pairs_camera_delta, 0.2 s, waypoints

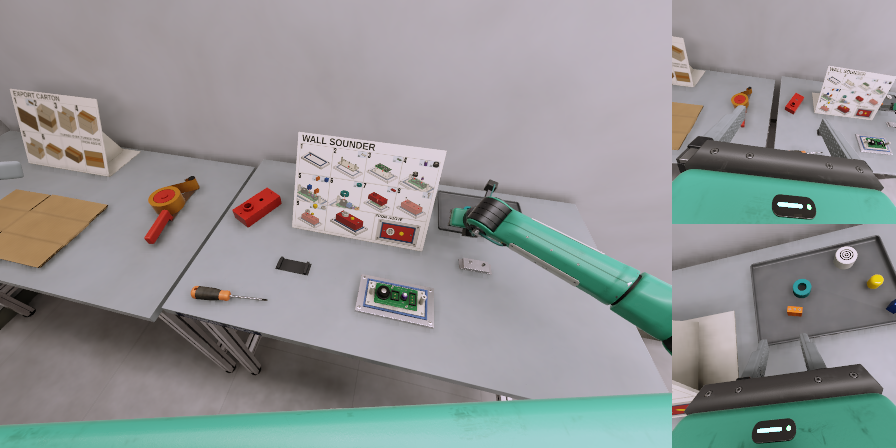R 383 -3 828, 15 7 99, 97 18 -16, 46. L -471 -80 350, 21 -30 93, 97 21 -15, 110. Base. Head -2 49. Camera 685, 0 -66 -75

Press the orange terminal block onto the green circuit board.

R: position x=+19 y=-20 z=+25 rotation rx=-0.1 ry=+5.9 rz=+6.8 | base forward=+0 left=+0 turn_left=+0.0 | head pan=-0.1 tilt=+0.0
